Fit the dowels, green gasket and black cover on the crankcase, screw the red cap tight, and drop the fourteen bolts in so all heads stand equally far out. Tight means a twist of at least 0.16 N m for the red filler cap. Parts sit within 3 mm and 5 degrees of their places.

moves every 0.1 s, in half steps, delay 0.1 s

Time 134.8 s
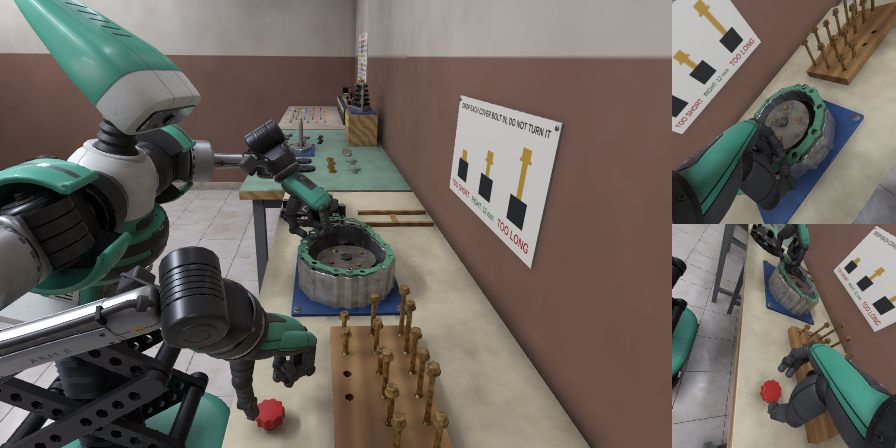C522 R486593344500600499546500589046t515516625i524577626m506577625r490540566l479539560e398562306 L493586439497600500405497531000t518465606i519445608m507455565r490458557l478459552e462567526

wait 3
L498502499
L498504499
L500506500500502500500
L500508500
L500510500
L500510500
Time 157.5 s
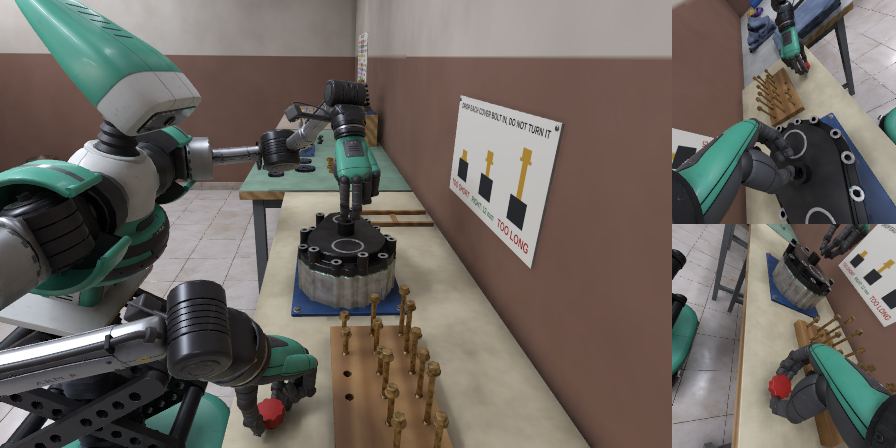C522 R487601344500600499546500589030t515524624i524569626m506569625r490540565l479539558e397562306 L512567430502599511481490598011t515466624i524440625m506439625r490460566l479461560e469556510

Rt501511498i499493499m500494498r500500497l501500497
Ri499493499r500500497
Rr500500497l501501498
Rr500500497l500500498
R497496500 L502498504t500504500i500497500m500497500
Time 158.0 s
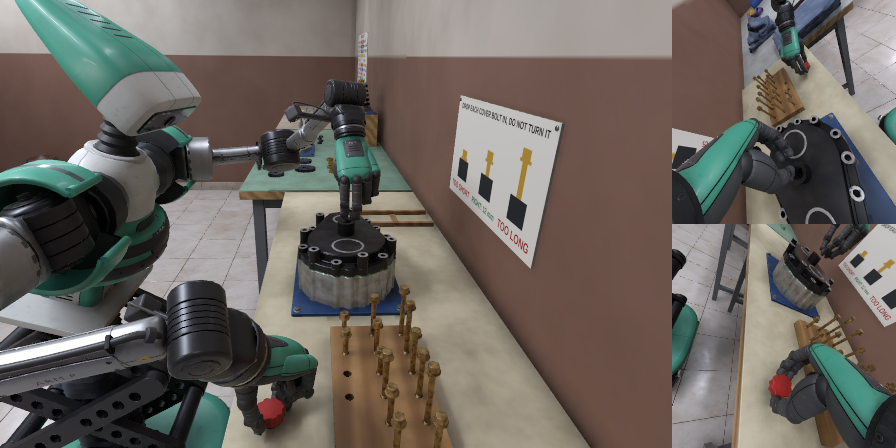C522 R487601344500600499546500589029t515524624i523569626m506568625r490540560l480540555e397562306 L512567430502599511481490598011t515466624i524440625m506439625r490460566l479461560e469556510

R497484500r500501497l500500498 L508494525t500509500i500491500m500492500
R497468500 L518490550497502500500t500509500i500491500m500492500
R496442502 L528492579496504502500
R493422502t500512497r499501499l500501499 L535496598496506502500e483502548
R492402501 L537498608496508502500
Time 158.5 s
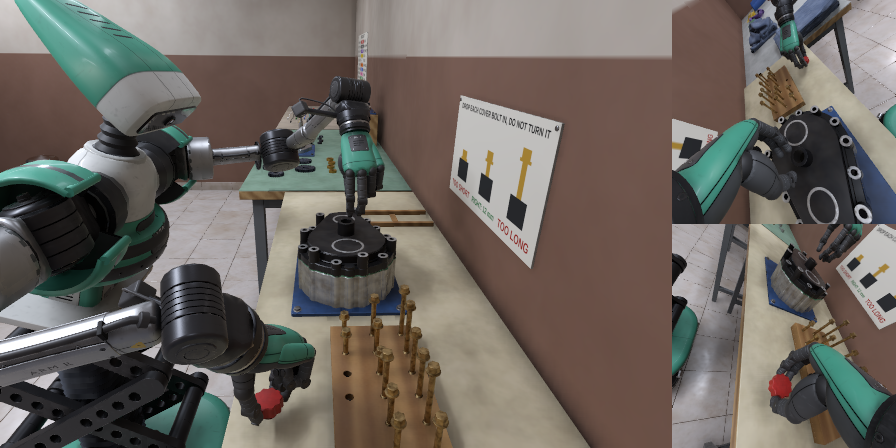C522 R486593344500600499546500589029t515524624i523569626m506568625r490541557l479540552e398562306 L516566441501600509483491598029t515475624i524431625m506431625r490460566l479461560e467557517

R490390502 L539498609494508500500
R492386509500496500500m500495499r500501499l500501499 L537498608494508500500
R496392520500488500500 L540500607496506502500
R505420544500476503500 L540498607496506502500
R517450564499466502500 L542500609496506502500
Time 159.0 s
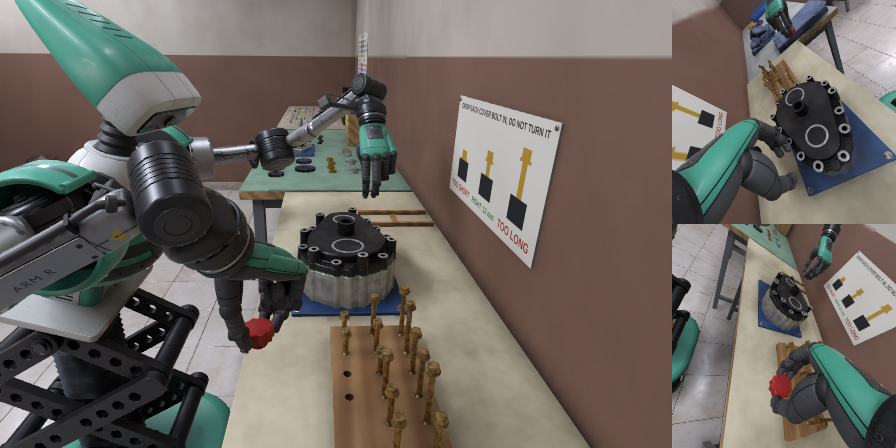C522 R484567347501600499541500591029t515525624i523569626m506568625r490542556l478541551e408557306 L526565468501600504489496599030t515476624i524431625m506431625r490460566l479461560e463558525

R524478578500462500500 L539500609497506500500
R525492579500460500500e569472514 L539504606497506500500
R524500578502460501500e568472518 L533522591497506500500
R524500578500460500500e568468521 L526542572499506502500e498492499
R525502579500460500500e569472527 L515558544e498516506
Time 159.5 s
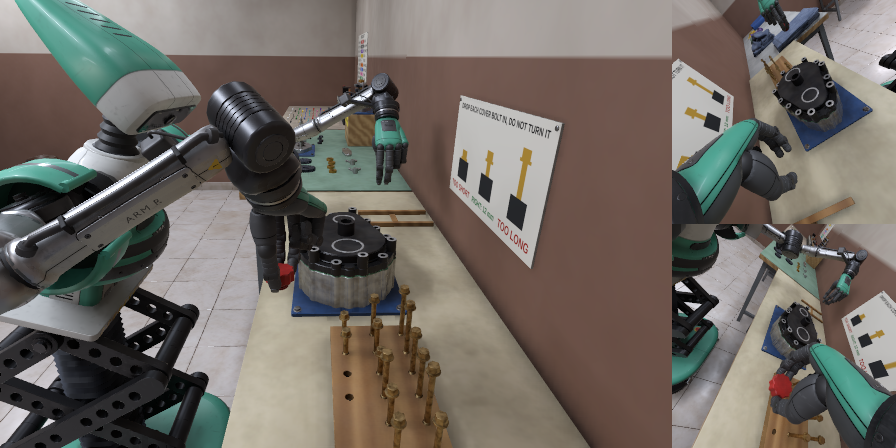C522 R489562366500600499509501600029t515525624i524569626m506568625r490542556l478541551e426550310 L535568493500600500495500600030t515476624i524431625m506431625r490460566l479461560e462555525

R527500580501460498500 L507550519
R525500579501462498500t502511498r500501500 L502528504
R524500578500462500500
R522498576500460500500 L498498499
R524498578500460500500
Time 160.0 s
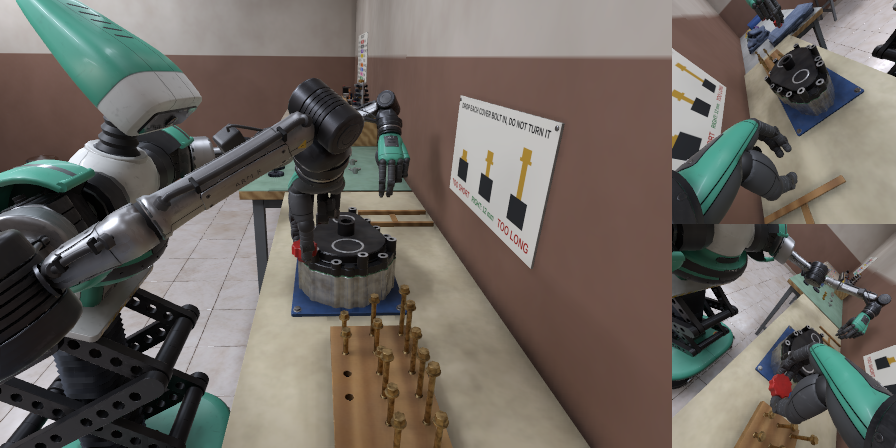C522 R496562385500600499474501597029t515524624i523569626m506568625r490543556l478541551e445544320 L536576498500600501496499600030t515476624i524431625m506431625r490460566l479461560e462558527

R525500579501460498500e569480561
R525500579500460500500e565478568
R524498578500460500500e563482574
R524500578500462500500e561488580
R525502579501462498500e557494585
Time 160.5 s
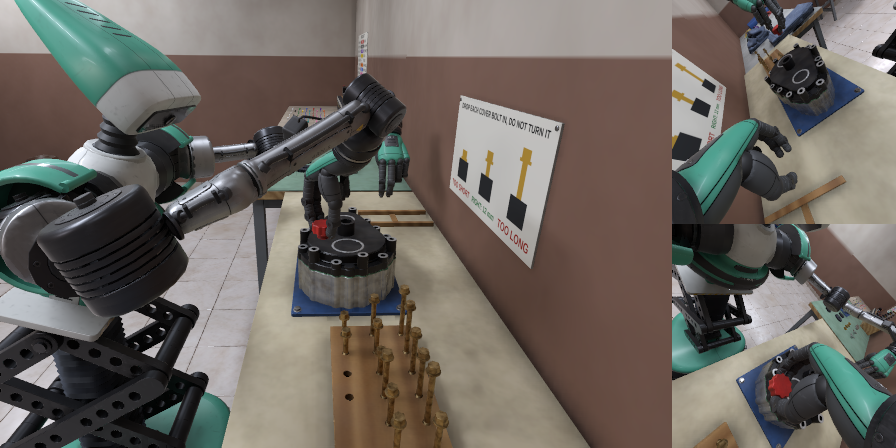C522 R502562405500600500442501582029t516524624i523569626m506568625r490543556l478541551e461540338 L536577497500600501496499600030t515476624i524431625m506431625r490460566l479461560e462558527

R525498579501460498500e552490594
R524498578500460500500e545492601
R524498578498460499500e537492608
R522500576498462499500e529494611
R522502571498464499500e521496612
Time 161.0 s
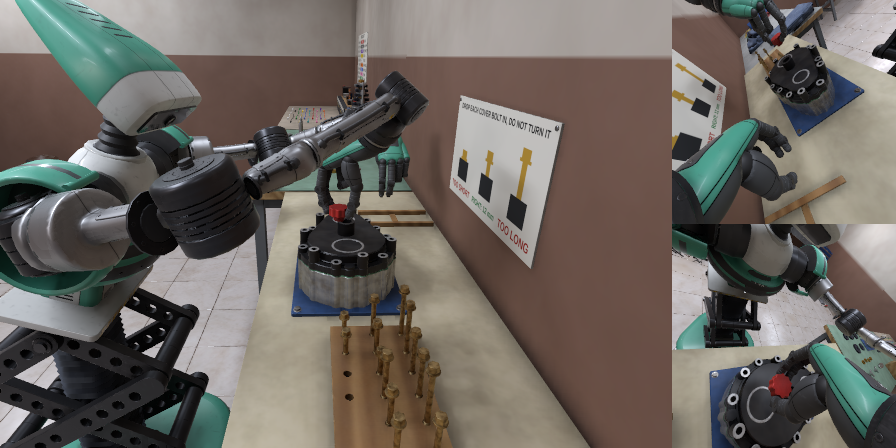C522 R508562425500600500418500557029t516524624i523569626m506568625r490543556l478541551e472538364 L536577497500600501496499600030t515476624i524431625m506431625r490460566l479461560e462558527

R517508551500474500500e511498586
R510516532501484498500
R502512513501492498500
R499508504
hold
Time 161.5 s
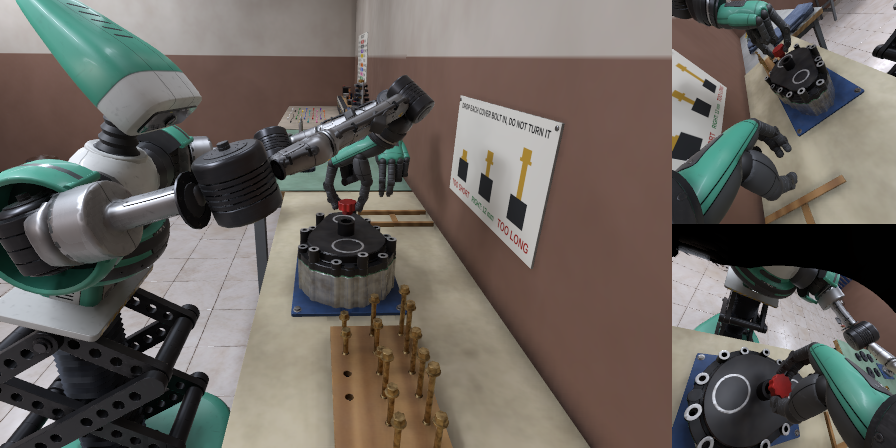C522 R511565435500600500409500542029t516524624i523569626m506568625r490543556l478541551e474538377 L536577497500600501496499600030t515476624i524431625m506431625r490460566l479461560e462558527

hold
hold
hold
hold
hold
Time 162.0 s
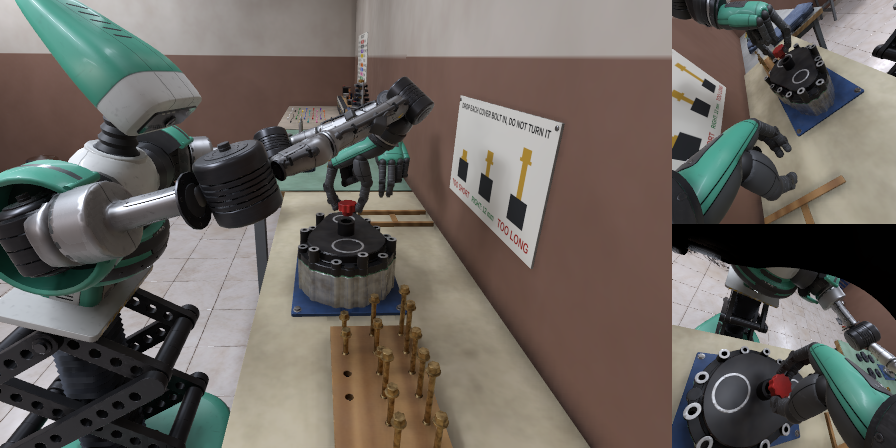C522 R511565435500600500409500542029t516524624i523569626m506568625r490543556l478541551e474538377 L536577498500600501496499600030t515476624i524431625m506431625r490460566l479461560e462558527

R498510499
R494518498
R494520498
R498514499t500512497i500494498
R500508500
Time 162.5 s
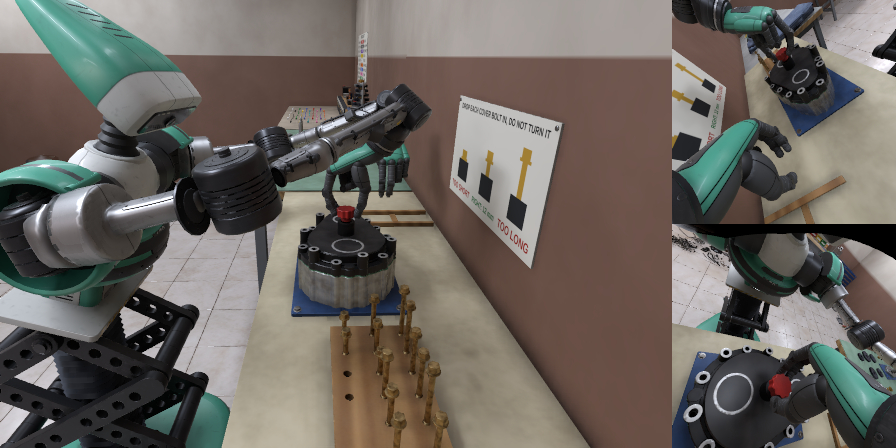C522 R511569434501600500410500543029t515524624i524569626m506568625r490543556l478541551e475540375 L536577497500600501496499600030t515476624i524431625m506431625r490460566l479461560e462558527

hold
hold
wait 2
R500500500500526500500t501514497i499493499m499494498
R500500500500556500500e490500437
R498500499500588500500
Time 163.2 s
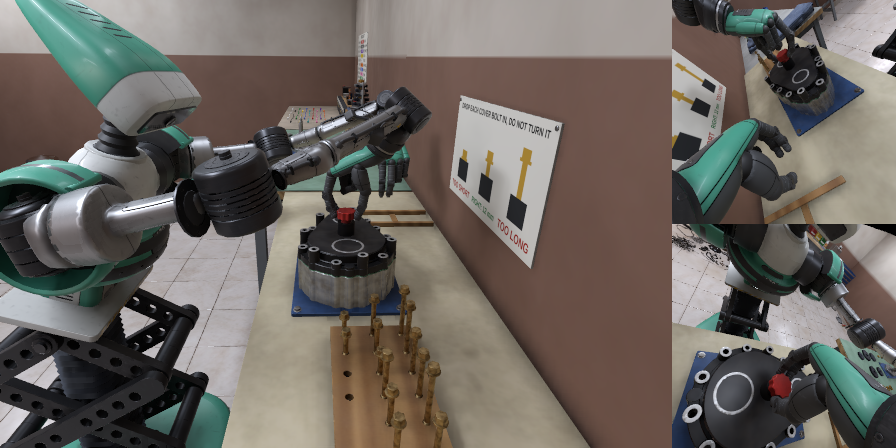C522 R511569434500600500415500552029t515525624i524569625m506568625r490543556l478541551e474540369 L536577498500600501496499600030t515476624i524431625m506431625r490460566l479461560e462558527

R498500499501606498500e468490386
R498500499501614498500
R498500499501616498500i499493498e451474401
R498500499501618498500
R500500500501618498500e445450441
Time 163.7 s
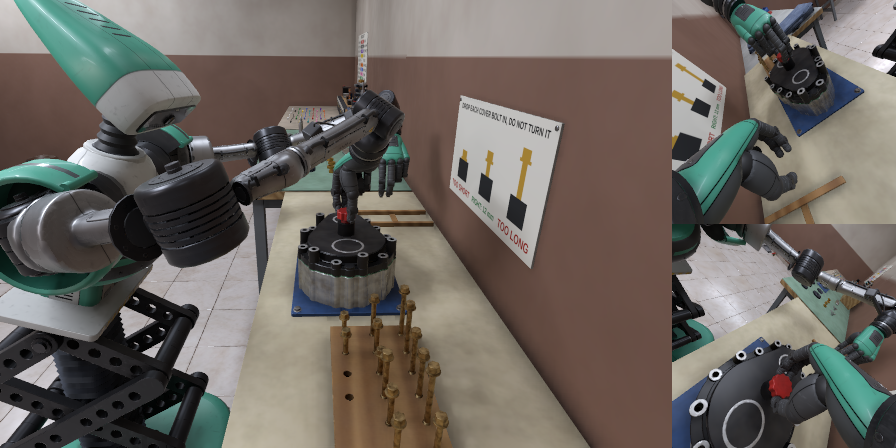C522 R510569434500600499490501599029t514525624i524568625m505568625r490543556l478541551e464536345 L536577497500600501496499600030t515476624i524431625m506431625r490460566l479461560e462558527

R499500502501614498500
R499498502501612498500e452428488
R499498502501612498500t503514497
R499498502501612498500
R499498502500614500500e492440553
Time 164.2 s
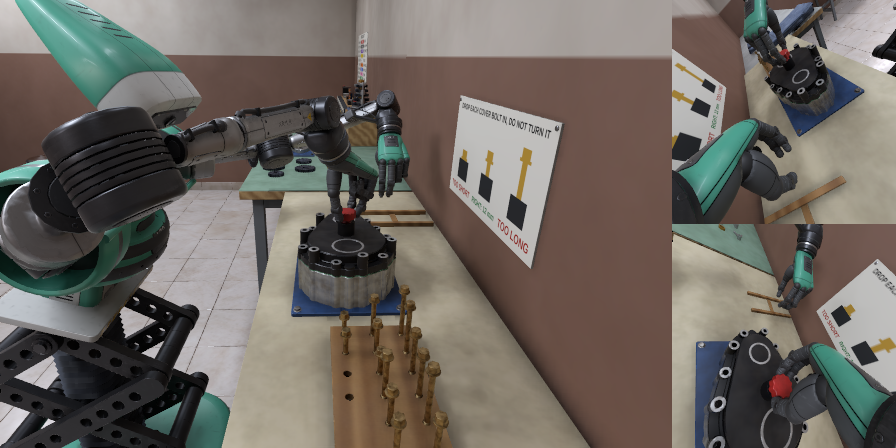C522 R510570434499600499577501564029t514525624i524568625m505568625r490543556l478541551e454519343 L536577497500600501496499600030t515476624i524431625m506431625r490460566l479461560e462558527

R499498502500616500500e512460570
R500498503498618499500
R500498503498618499500
R500496503498618499500t504514497e527486607
R500498503498618499500
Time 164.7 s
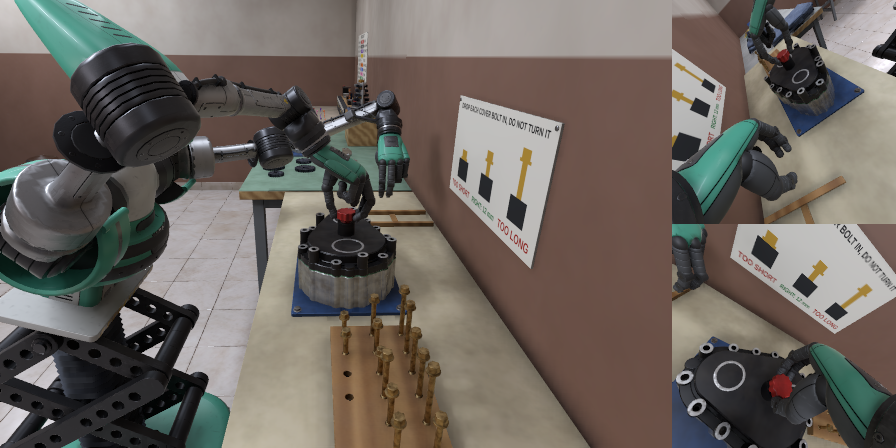C522 R510570434499600501595501470029t514525624i524568625m505568625r490543556l478541551e457511364 L536577497500600501496499600030t515476624i524431625m506431625r490460566l479461560e462558527

R500498503497618500500
R499498502499616502500e512504610
R499498502499604502500
R499496502500584500500e507514569
R499498502499552502500
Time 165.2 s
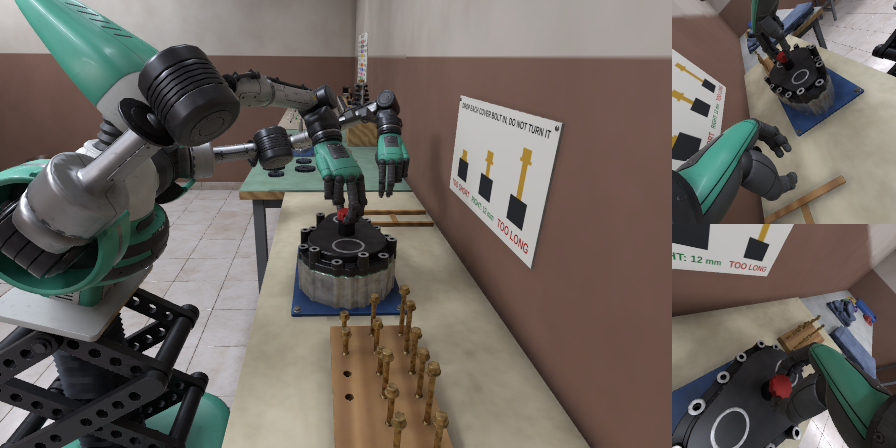C522 R510570435500600501531501405029t514525624i524569625m505568625r490543556l478541551e461513386 L536577498500600501496499600030t515476624i524431625m506431625r490460566l479461560e462558527

R499496502499524502500
hold
hold
hold
Rt503509498i499495499m500496498
Rt500501500i500499500m500499500
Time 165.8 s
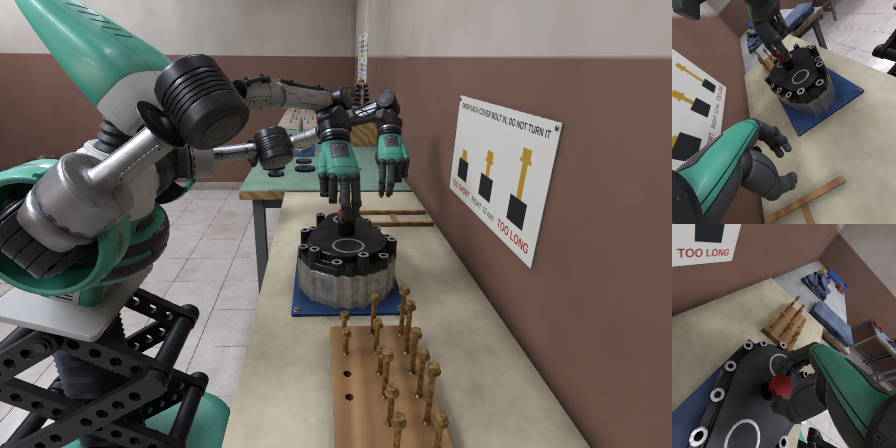C522 R510570435499600500515501401030t514524625i524570626m505569626r490543556l478541551e462514388 L536577497500600501496499600030t515476624i524431625m506431625r490460566l479461560e462558527

R500498500t500499500i500501500m500501500
Rt500498500i500501500m500501500
Rt500498500i500502500m500502500
Rt500498500i500503500m500503500
Rt500494500i500506500m500507500r500499502l500499501
Rr500497504l500499503
Rt501496500m501504500r500498506l501497504
Ri499501500r500499503l501499506
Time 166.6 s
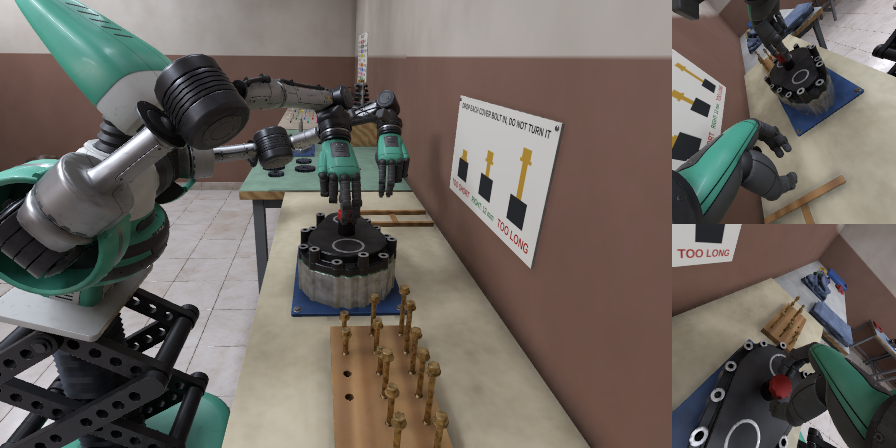C522 R510570435499600500515501401044t514517625i524576626m505577626r490541559l478540553e462514389 L536577498500600501496499600030t515476624i524431625m506431625r490460566l479461560e462558527

Rr500500502l500500504
Rr500500502l500500502
Rl500500502
R502500501r500500502
R500502503500490500500r500500502
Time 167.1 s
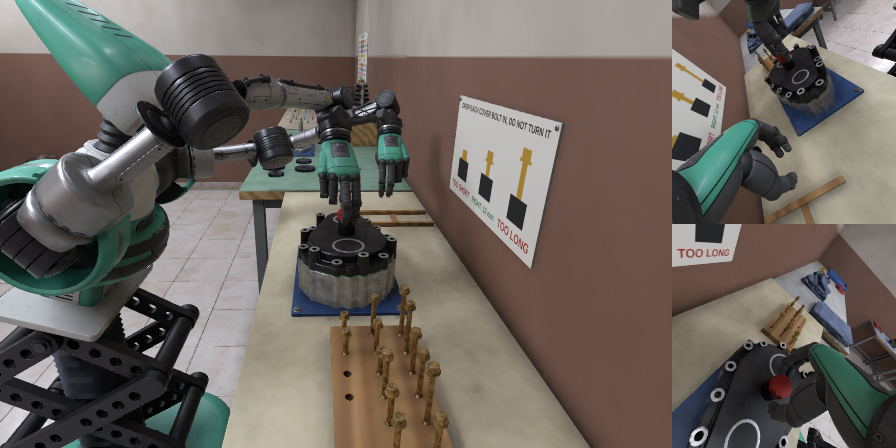C522 R510570435499600500515501401045t515517625i523577626m506577626r490540564l478539559e462515389 L536577498500600501496499600030t515476624i524431625m506431625r490460566l479461560e462558527

R500502503500466500500r500500502
R500500500500436500500r500500502l501500501e486478454
R500498497500408500500
R497496497500392500500
R498498499500384500500e484492395 L498498499
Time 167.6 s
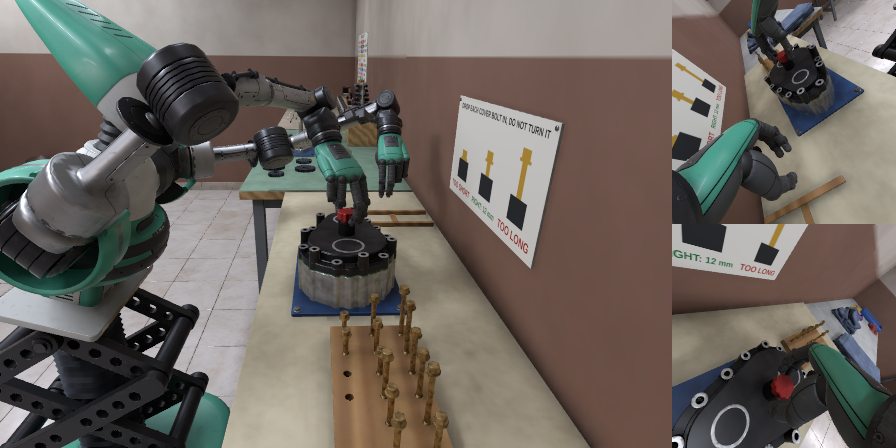C522 R511570435499600500568501426045t515517625i523577626m506577626r490540566l479539560e459511376 L536577498500600501496499600030t515476624i524431625m506431625r490460566l479461560e462558527

R498498499500384500500
R498500499500384500500
R498500499500384500500e491542390
R500500497502384501500
R500500497502384501500e494560414
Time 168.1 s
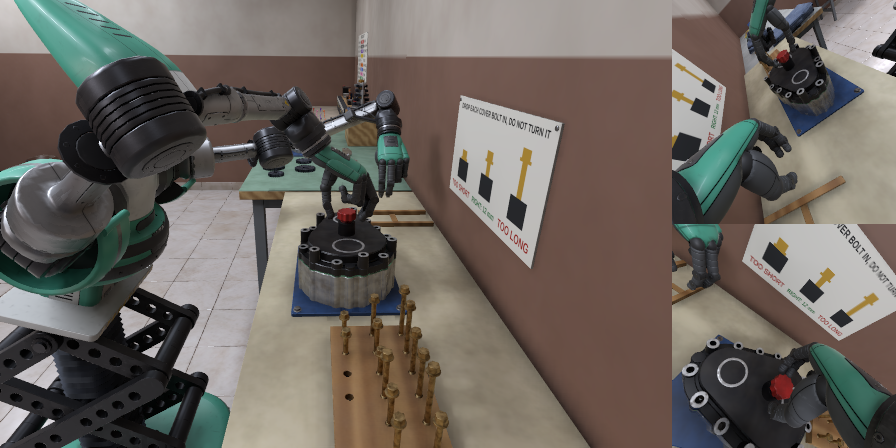C522 R510570435499600499598501518045t515517625i523577626m506577626r490540566l479539560e457518350 L536577497500600501496499600030t515476624i524431625m506431625r490460566l479461560e462558527

R500500497502386501500
R501500498502390501500
R501500498502390501500
R503502500502390501500e531564500
R503502500502386501500
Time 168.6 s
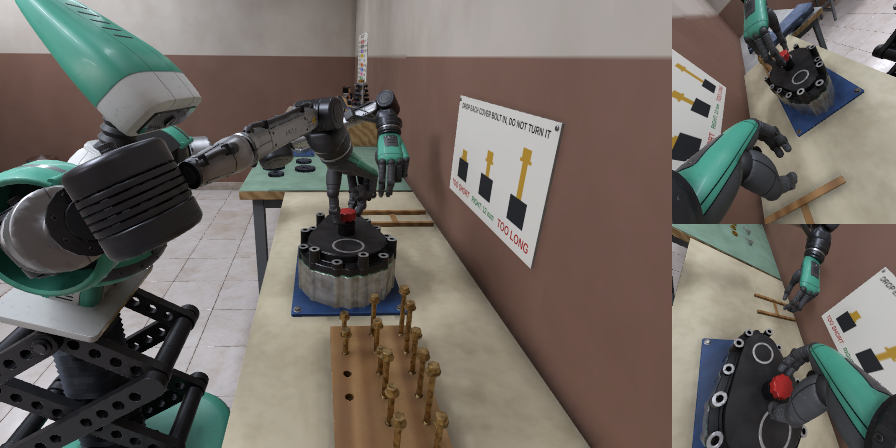C522 R510570434501600499541501591045t515517625i523577626m506577626r490540566l479539560e461534340 L536577497500600501496499600030t515476624i524431625m506431625r490460566l479461560e462558527

R500500500500384503500e547544550
R500500500500382503500
R500500500499382502500
R499502502499382502500e545514608
R499500502499388502500
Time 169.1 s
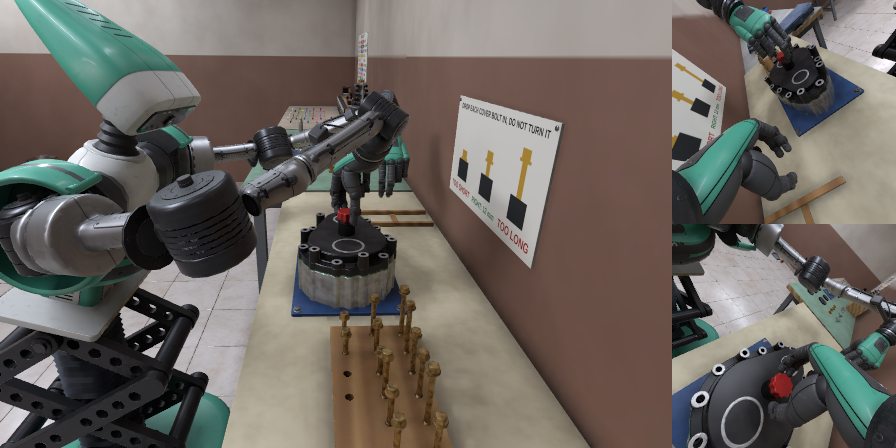C522 R511570434501600500445501583045t515517625i523577626m506577626r490540566l479539560e472543358 L536577497500600501496499600030t515476624i524431625m506431625r490460566l479461560e462558527

R499498502499402502500
R497498500499424502500
R497498500498458499500
R498500499498484499500
hold
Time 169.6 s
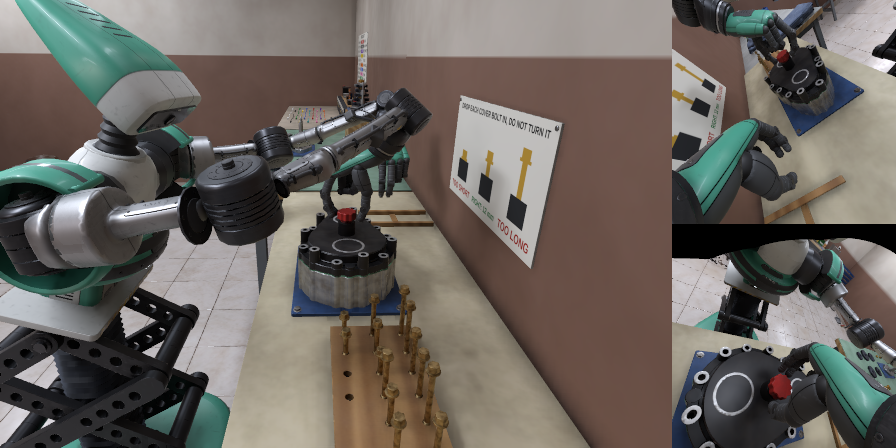C522 R511569435501600501409500542045t515517625i523577626m506577626r490540566l479539560e475543375 L536577498500600501496499600030t515476624i524431625m506431625r490460566l479461560e462558527

R500500500
hold
hold
hold
Rt500501500i500499500m500498500
Rt500506500i500494500m500493500
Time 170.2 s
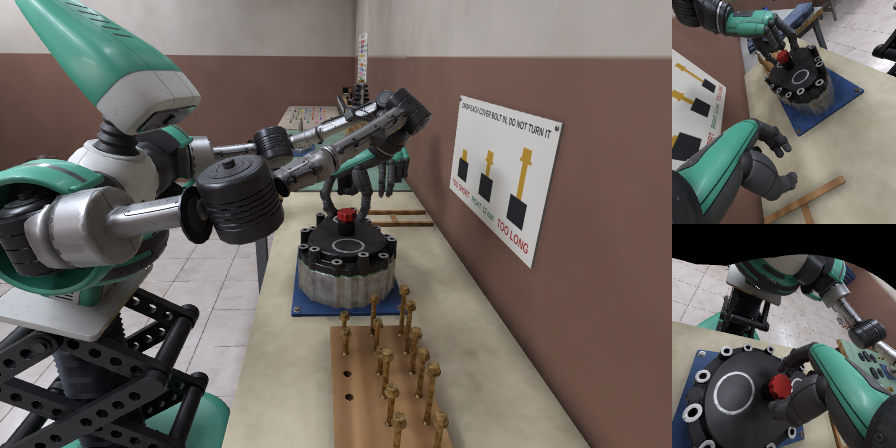C522 R511570435501600500409500542045t515517625i523577626m506577626r490540566l479539560e475543375 L536577497500600501496499600030t515476624i524431625m506431625r490460566l479461560e462558527

R502498501t500512500i500488500m500488500
Rt500503500i500499500m500498500
Rt500507498i500497499m500496498r500500499l500500499
Rt501512497i499495498m500494497r500500497l500500497
Rt501515496i499492498m500493497
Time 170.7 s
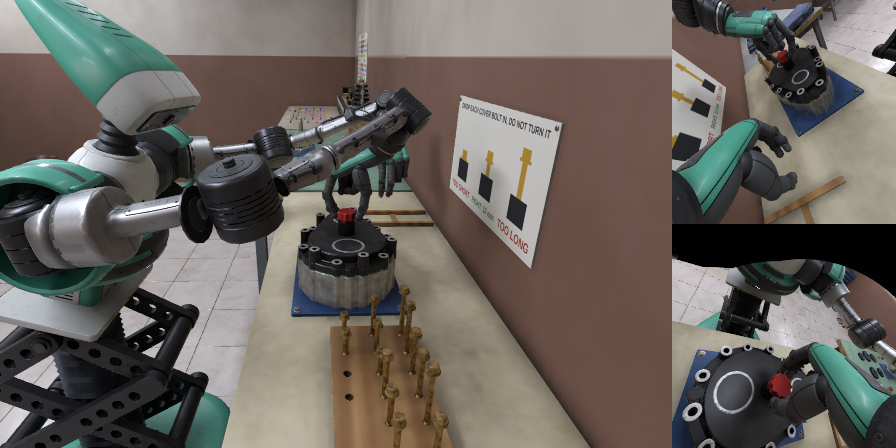C522 R511570435501600500409500543030t515524624i524570625m506569625r490540565l479539559e475543376 L536577497500600501496499600030t515476624i524431625m506431625r490460566l479461560e462558527

Rt501513497r500500497l501500497
R498498499500504500500t501510498i500494499m499494499r500500497l501501497
R498498499500528500500t501508498i500496499m499496499e497492469
R498500499500556500500r500500497l500500498
R498500499500584500500t501510498i499496499r500500497l500500498
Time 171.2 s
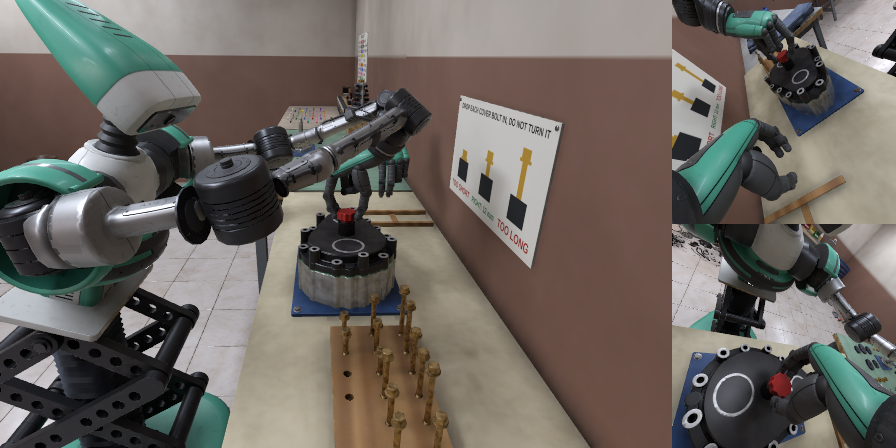C522 R511570435501600500419501558030t515524624i524569625m506569625r490540560l479540554e474542370 L536577498500600501496499600030t515476624i524431625m506431625r490460566l479461560e462558527

R498500499501604498500t501511498i499495499m500495498l500500498e474498391
R498500499501616498500t502513497i499494499r500501498l500501498
R498500499501618498500t502513497m500494498e452478396
R498500499503618500500r499501498l500501499
R497500500503616500500r499501499l500501499
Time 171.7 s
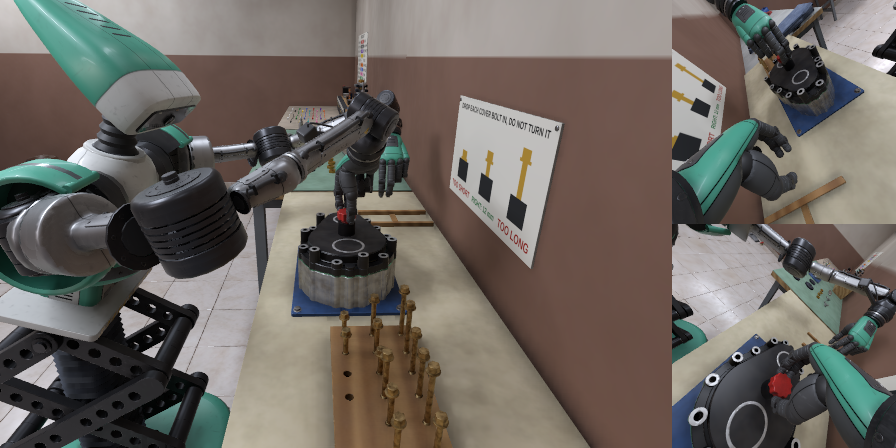C522 R511570434500600498500502600029t514525624i524569625m506569625r490541557l479541552e465539345 L536577497500600501496499600030t515476624i524431625m506431625r490460566l479461560e462558527

R497498500503614500500e452448457
R497498500501612498500
R499498502501612498500r500502499
R497498503500612497500e479426532
R497498503498614499500
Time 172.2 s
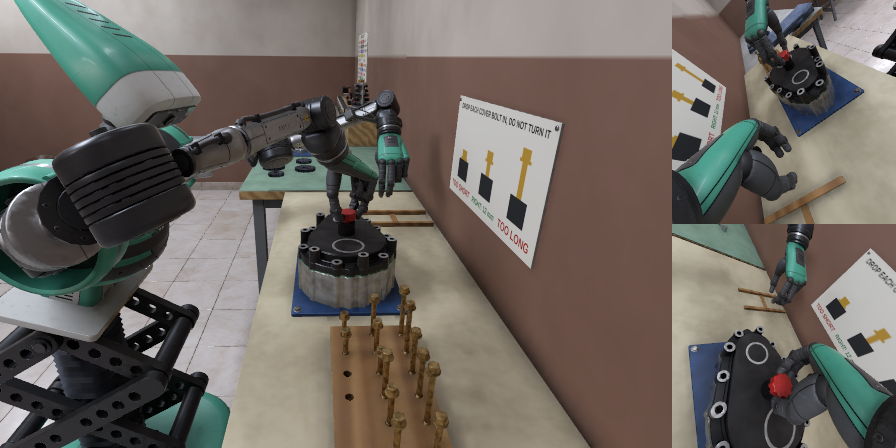C522 R510570434499600500583501556029t514525624i524569625m506569625r490543556l478542551e457524342 L536577497500600501496499600030t515476624i524431625m506431625r490460566l479461560e462558527

R500498503498616499500e494426579
R500498503498618499500t504513497
R500498503498618499500e505448609
R502498501498618499500
R502498501498618499500e511478617
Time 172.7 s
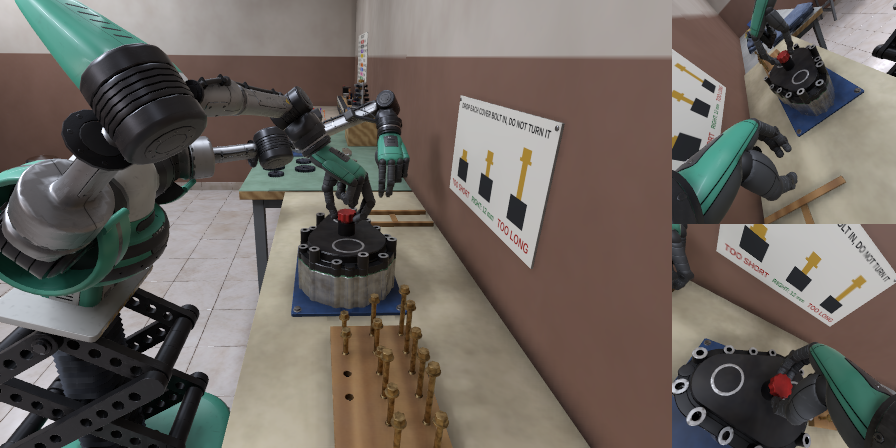C522 R510570434499600501592501461029t514525624i524569625m506568625r490543556l478542551e457511364 L536577497500600501496499600030t515476624i524431625m506431625r490460566l479461560e462558527

R502498501498620499500
R502498501498618499500
R502498501497604500500e516520589
R502498501499584502500
R502498501500552500500
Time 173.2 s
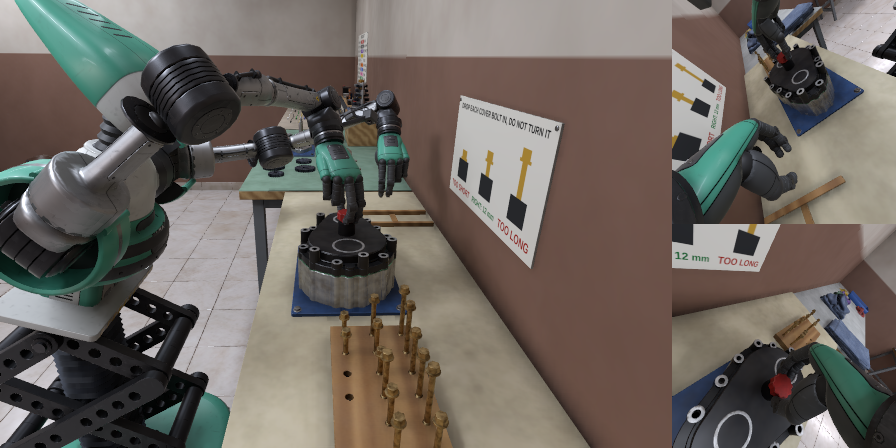C522 R510570435500600501525501403029t514525624i524569625m506569625r490543556l478542551e460513387 L536577498500600501496499600030t515476624i524431625m506431625r490460566l479461560e462558527

R500498500500524500500
hold
Rt505514497
hold
hold
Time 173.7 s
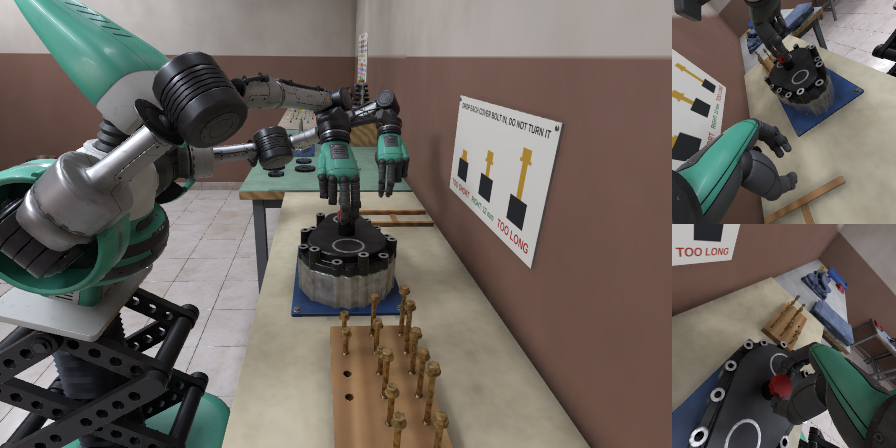C522 R510570435500600501515501401029t515525624i524569625m506569625r490543556l478542551e461514389 L536577498500600501496499600030t515476624i524431625m506431625r490460566l479461560e462558527

Rt503508498i499496499m500497499
Rt500501500i500499500m500499500
Rt500499500i500501500m500501500
Rt500499500i500502500m500502500
Rt500498500i500502500m500502500
Rt500498500i500503500m500503500
Rt500495500i500505500m500505500r500498502l500499501
Rt501496500m500505500r500499504l501497503
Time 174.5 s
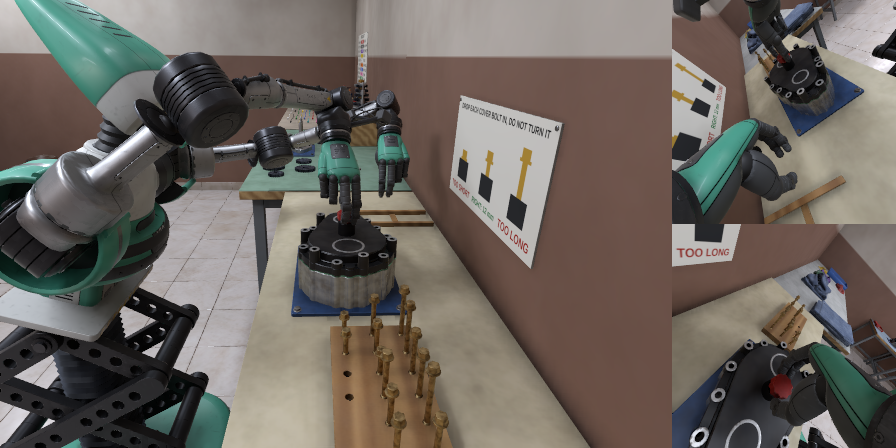C522 R510570435500600501515501401038t514520624i524573625m506573625r490543556l478541551e461514389 L536577497500600501496499600030t515476624i524431625m506431625r490460566l479461560e462558527

Rt501497500i500503500r500498507l500498505
Rt501498500m501502500l500499503
Rr500500504l500500502
R500498500r500500502l501500502
R500498500500490500500r500500502
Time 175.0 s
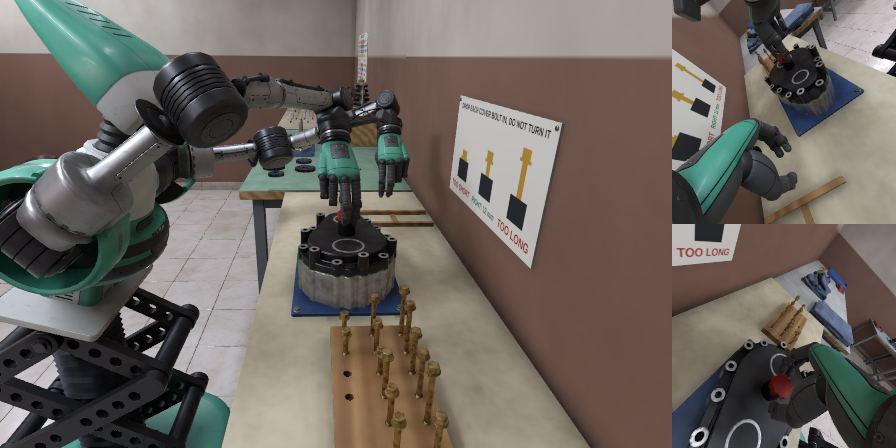C522 R510570435500600501515501401045t515517624i524576625m507577625r490541564l478539556e461514389 L536577497500600501496499600030t515476624i524431625m506431625r490460566l479461560e462558527

R500500500500464500500l500500502
R500500500500436500500r500500502l500500502e486478457
R498498499500408500500r500499501
R498496499500392500500
R498498499500384500500l500500501e483492396
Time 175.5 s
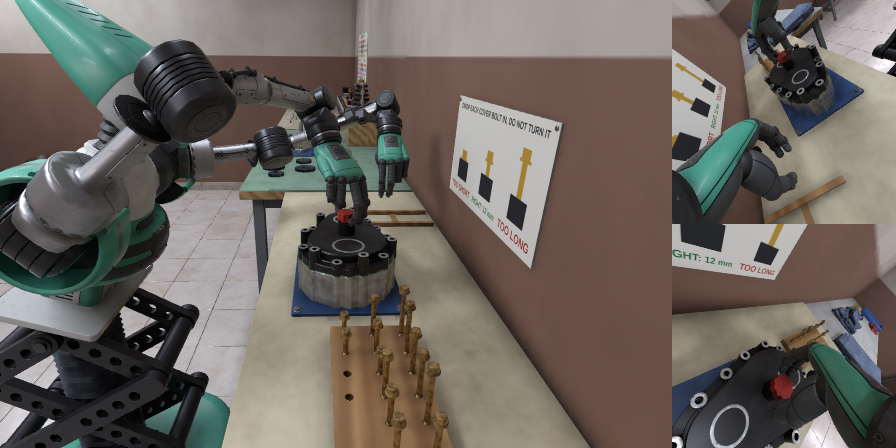C522 R511570435499600500568501426045t515517624i524576625m507577625r490540566l479539559e459510376 L536577498500600501496499600030t515476624i524431625m506431625r490460566l479461560e462558527

R498500499500384500500
R498498499500384500500
R498498499500384500500e491540390
R498500499500384500500
R498500499500384500500e496560412
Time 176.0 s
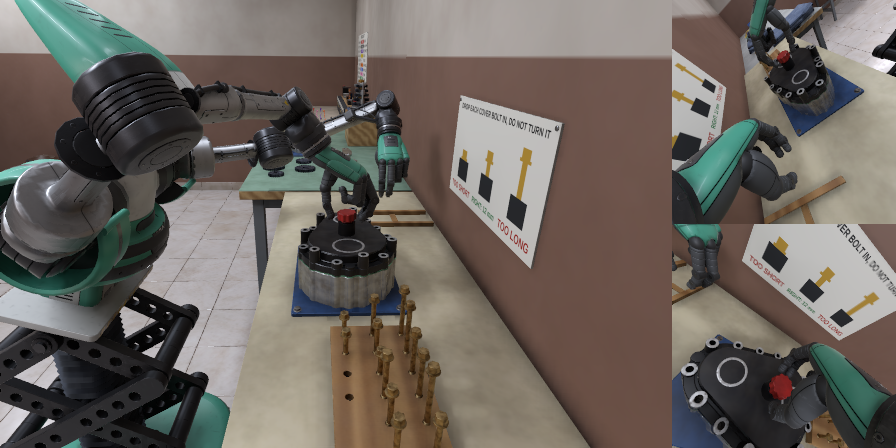C522 R510570435499600499598501518045t515517624i524576625m507577625r490540566l478539560e456517350 L536577497500600501496499600030t515476624i524431625m506431625r490460566l479461560e462558527

R501500498502388501500
R503500500502390501500
R504502498502390501500
R503502500500388503500e533564502
R501500498500386503500
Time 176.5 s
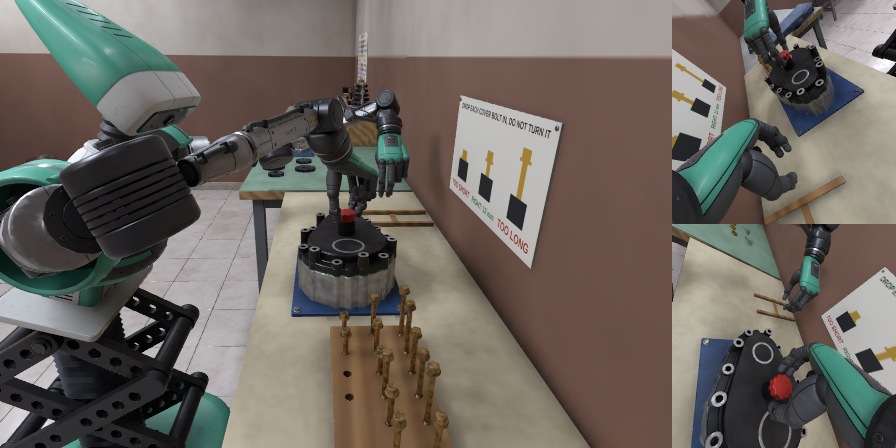C522 R511570434501600498541501591045t515517624i524576625m507577625r490540566l478539560e460533340 L536577497500600501496499600030t515476624i524431625m506431625r490460566l479461560e462558527

R502500501500384503500
R502500501500384503500e548540567
R499500502500382503500
R499500502500382500500e543514604
R499500502500386500500
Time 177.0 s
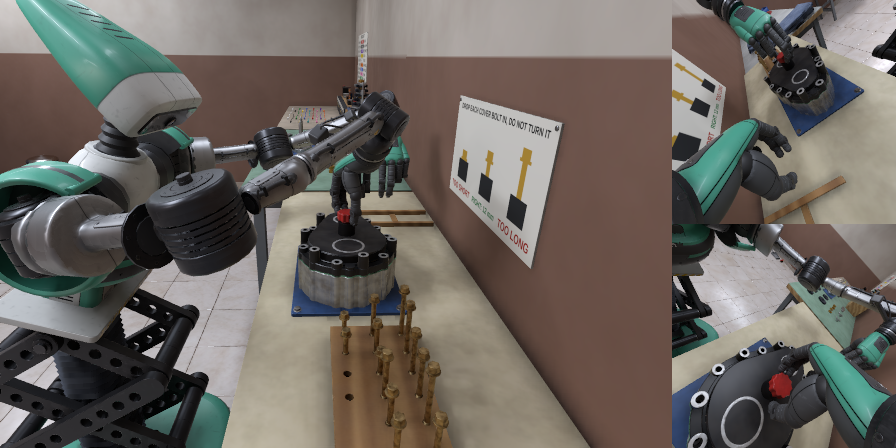C522 R511570434501600500445500583045t515517624i524576625m507577625r490540566l478539560e472543358 L536577497500600501496499600030t515476624i524431625m506431625r490460566l479461560e462558527

R497498503499402502500
R497500503497424503500e510494590
R500500500497458500500
hold
R498498499498498499500
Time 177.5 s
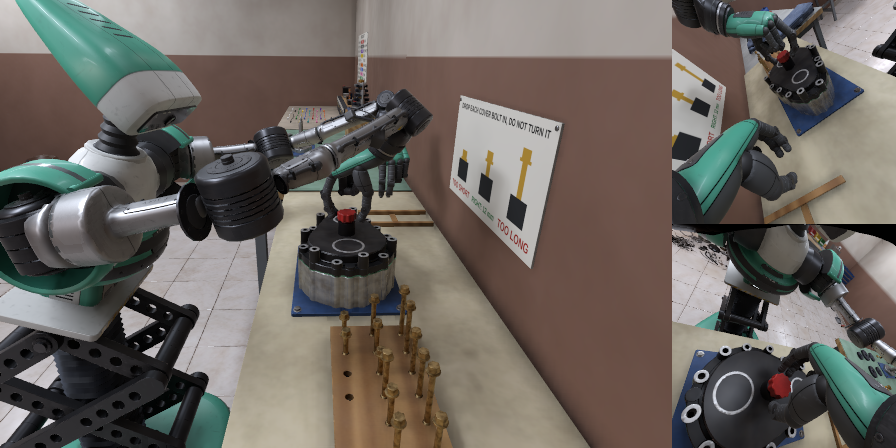C522 R511570435500600501410500543045t515517624i524576625m507577625r490540566l478539560e475542375 L536577498500600501496499600030t515476624i524431625m506431625r490460566l479461560e462558527

hold
hold
hold
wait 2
Rt500506500i500494500m500494500
Rt500511500i500489500m500489500
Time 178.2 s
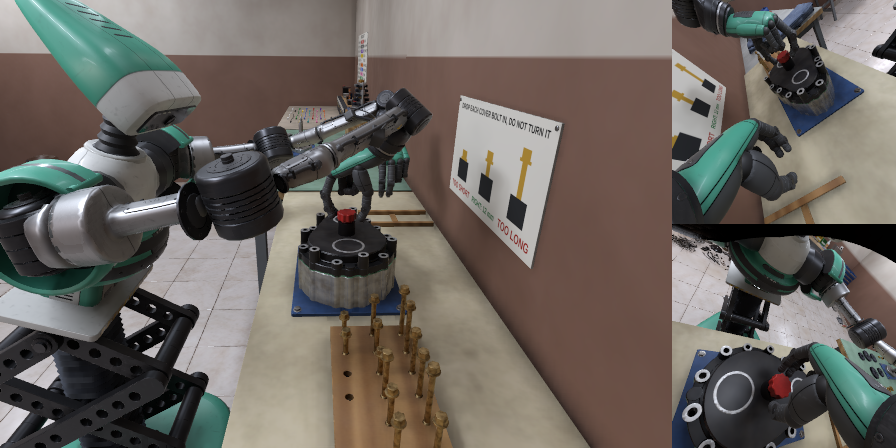C522 R511570435501600500410500543045t515517624i524576625m507577625r490540566l478539560e475542375 L536577497500600501496499600030t515476624i524431625m506431625r490460566l479461560e462558527

R500500497t500511500i500489500m500489500
Rt500503500i500499500m500499500
Rt501507499i499498499m500499499r500501498l501500498
Rt501512496i499496498m499496497r500500497
Rt501512497r500500497l501501497
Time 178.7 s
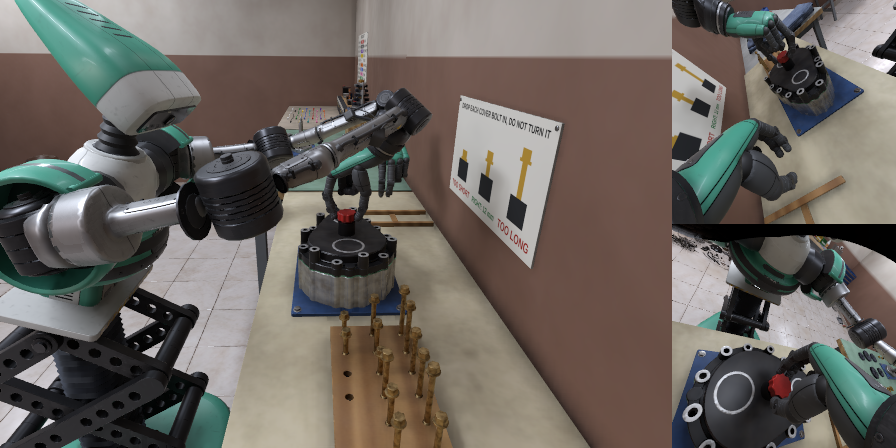C522 R511570434501600500410500543031t515524624i524570625m507570625r490540565l479539559e475542375 L536577498500600501496499600030t515476624i524431625m506431625r490460566l479461560e462558527

Rt501513497i499492498m500492498r500500497
Rr500500497l501500498
Rr500500497l500500498
Rm500493498r500500497l500500498
hold
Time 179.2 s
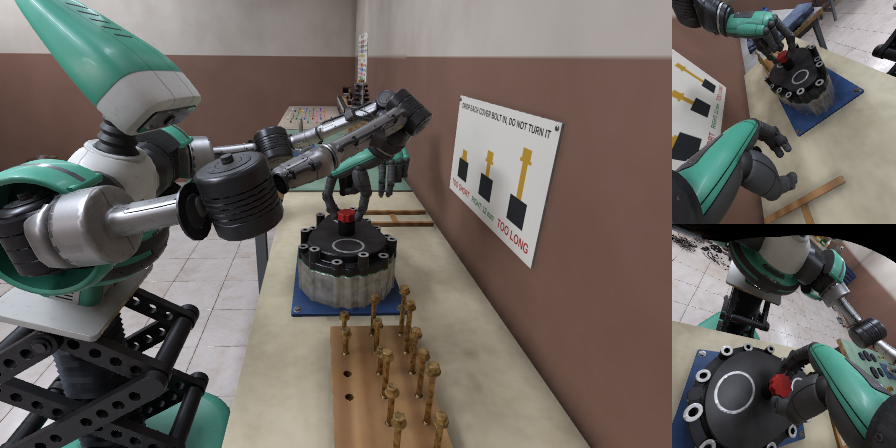C522 R511570434501600500410500543029t515525624i524569625m506569625r490540560l479540555e475542375 L536577498500600501496499600030t515476624i524431625m506431625r490460566l479461560e462558527

R500498500500516500500m500494498r500501497l500501498
R500498500500542500500
R498500499500574500500
R498500499501598498500t502513497r499501499l500501498e477498394
R498500499501612498500
